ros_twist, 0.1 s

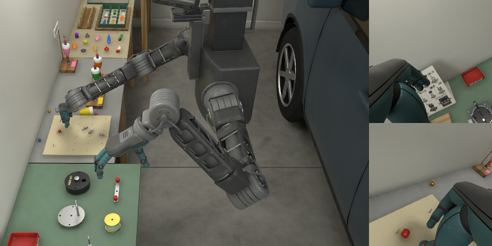R 637 -254 55, 12 5 -99, 37 -93 0, 12, tips 15 28 124, 15 66 126, 6 44 74, -10 40 66. L 382 529 552, 0 0 -100, -100 0 0, 96, tips 15 12 123, 21 -106 124, 4 -106 125, -13 -107 122. Base. Camera 375 1339 1389, -14 -75 -65, -99 15 4

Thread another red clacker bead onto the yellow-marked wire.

right_twist: {linear: {x: 0.000, y: 0.000, z: 0.000}, angular: {x: 0.00, y: 0.00, z: 0.00}}
right_gripper: {position: 0.012}
right_thumb: {thumb_x: 0.000, thumb_y: 0.000, thumb_z: 0.000}
right_index: {index_x: 0.000, index_y: 0.000, index_z: 0.000}
right_middle: {middle_x: 0.000, middle_y: 0.000, middle_z: 0.000}
right_ring: {ring_x: 0.000, ring_y: 0.000, ring_z: 0.000}
left_twist: {linear: {x: 0.000, y: 0.000, z: 0.000}, angular: {x: 0.00, y: 0.00, z: 0.00}}
left_gripper: {position: 0.096}
left_thumb: {thumb_x: 0.000, thumb_y: 0.000, thumb_z: 0.000}
left_index: {index_x: 0.000, index_y: 0.000, index_z: 0.000}
left_middle: {middle_x: 0.000, middle_y: 0.000, middle_z: 0.000}
left_ring: {ring_x: 0.000, ring_y: 0.000, ring_z: 0.000}
cmd_vel: {linear: {x: 0.000, y: 0.000}, angular: {z: 0.00}}
